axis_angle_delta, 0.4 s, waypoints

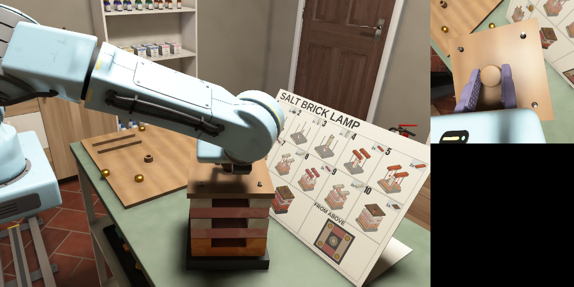R 478 -401 215, 38 60 -70, 84 -54 0, 32. Base. Camera 119 -842 544, 51 73 -46, 83 -56 2

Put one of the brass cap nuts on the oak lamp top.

position: 0.0 -0.2 0.4; rotation: 0.08 0.97 -0.21 0.1; gripper: 4.6
base: 0.0 0.0 0.0
